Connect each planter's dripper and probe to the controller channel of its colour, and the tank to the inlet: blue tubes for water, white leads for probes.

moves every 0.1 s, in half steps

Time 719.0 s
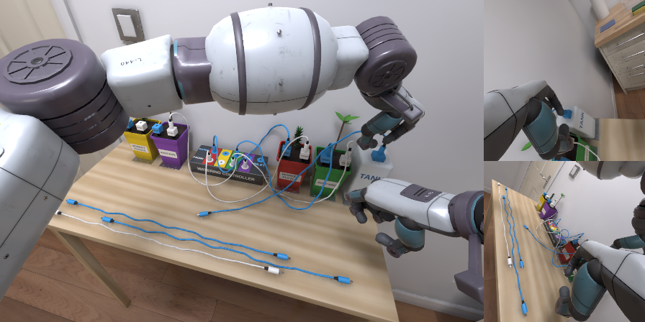C540 R567593313508598517454489588012t524534632i526579634m509555592e651567197 L581576356501598520408509462010t524463633i526420636m508445593e446532319

R464488518496494498500t500503500i500498500m500500499 L371536497492456496500e383480503
R465488517496496498500t500500501i500503501m500500501 L372536498493456498500e389486498
R465490517496496498500 L372536496493456498500e395488493
R464488518495494496500e487484551 L372536496493456498500e400490489
R464490518495494496500 L371536497493456498500e402498488
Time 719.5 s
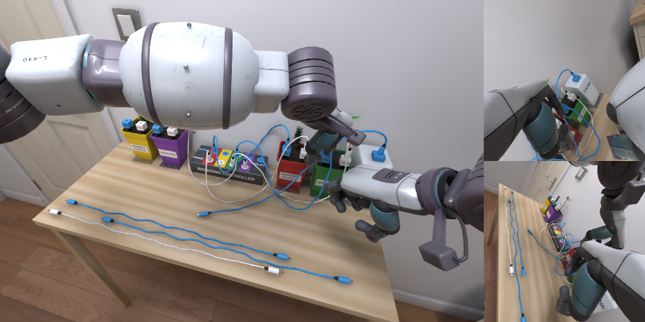C540 R559590317510599513450494586013t524535633i526582635m509554593e648565210 L549584355499599515429509430010t524463633i526420636m508446593e417528318

R464486518496496498500 L369536498492456499500e405502485
R465490517496496498500 L369536498492456499500e408506483
R465488517496496498500 L372536498493456498500e410506479
R464490518496494498500 L371538497493454498500e413508476
R464488518496494498500 L371536497493454498500e415514475
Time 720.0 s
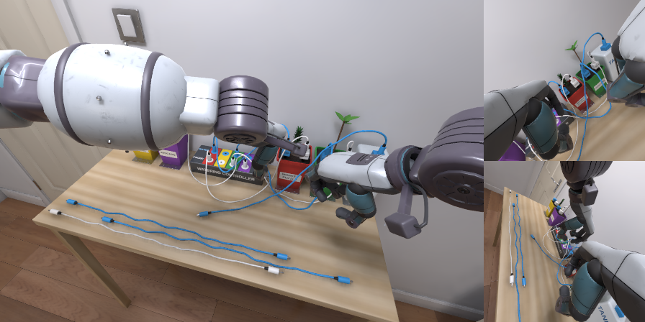C540 R549587322511599510446497584013t524535633i526582635m509554593e644562223 L516593354498600508461507408010t524463633i526420636m508446593e393530314

R464488518495494496500 L371536497493456498500e415516472
R464488518 L371536497493456498500e418518470
R464490518496496498500 L371540497492456499500e419520467
R465490517496496498500 L374546497492458499500e424530468
R465488517496494498500 L388564499494462499500e432534472
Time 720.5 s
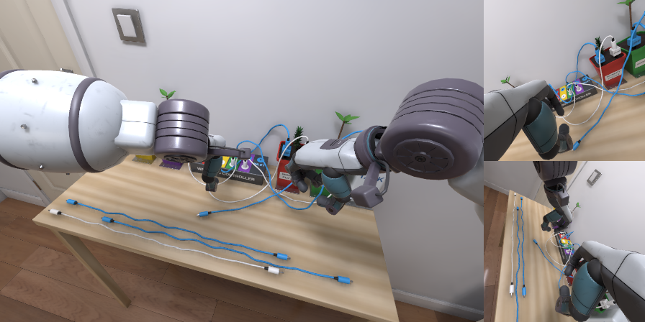C540 R540584326513599507443502582013t524535633i526582635m509554593e639558235 L484603352500600502498502400010t524463633i526420636m508446593e371536306

R464488518498494497500 L406588500496468501500e447540481
R464490518496494498500 L440612498496480501500e475548497
R465490517496496498500 L472622499498490501500e493556511
R473492514496496498500 L491608502e504546515
R481494512 L498580501
